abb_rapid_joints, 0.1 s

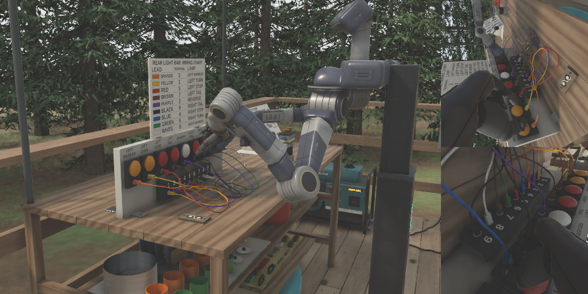R joints 36 69 -85 71 70 -37 -80, 688 -127 140, 79 -16 -59, 0 96 -26, 13, tips 16 27 124, 15 67 125, 7 43 74, -10 40 66, -21 39 59. L joints 83 53 -30 91 95 -110 -108, 402 441 286, 71 0 -71, 1 100 0, 13, tips 15 -27 124, 15 -67 126, 6 -44 74, -10 -41 66, -21 -39 59. Torso joints 647. Base. Camera -224 1534 556, 45 -87 -20, -89 -46 0
T_ROB_R: MoveAbsJ [35.6,69.4,-85.2,71.2,69.5,-36.7,-79.9], vmax, fine, tool0;
T_ROB_R: g_MoveTo 12.6;
T_ROB_R: Set_thumb [15.6,27.5,124.1];
T_ROB_R: Set_index [15.2,66.6,125.4];
T_ROB_R: Set_middle [6.6,43.4,74.2];
T_ROB_R: Set_ring [-10.0,40.2,66.0];
T_ROB_R: Set_little [-21.2,39.4,59.2];
T_ROB_L: MoveAbsJ [82.8,52.7,-29.9,91.4,95.3,-110.5,-108.2], vmax, fine, tool0;
T_ROB_L: g_MoveTo 12.9;
T_ROB_L: Set_thumb [15.3,-27.4,124.5];
T_ROB_L: Set_index [14.9,-66.9,125.8];
T_ROB_L: Set_middle [6.2,-43.6,74.2];
T_ROB_L: Set_ring [-9.7,-40.7,65.6];
T_ROB_L: Set_little [-21.5,-38.8,59.4];
Set_torso [646.8];
Set_base [0.0,0.0,0.0];

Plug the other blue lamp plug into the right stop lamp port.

T_ROB_R: MoveAbsJ [38.6,69.9,-85.5,77.3,66.4,-38.9,-75.3], vmax, fine, tool0;
T_ROB_R: g_MoveTo 12.2;
T_ROB_R: Set_thumb [15.4,27.3,124.1];
T_ROB_R: Set_index [15.0,66.1,125.3];
T_ROB_R: Set_middle [6.5,43.7,73.7];
T_ROB_R: Set_ring [-10.1,40.2,65.5];
T_ROB_R: Set_little [-21.3,38.6,59.8];
T_ROB_L: g_MoveTo 12.8;
T_ROB_L: Set_thumb [14.9,-27.0,124.0];
T_ROB_L: Set_index [14.6,-66.8,125.8];
T_ROB_L: Set_middle [6.1,-43.7,74.2];
T_ROB_L: Set_ring [-9.7,-40.6,65.0];
T_ROB_L: Set_little [-20.8,-38.2,58.5];
Set_base [0.1,0.0,0.0];
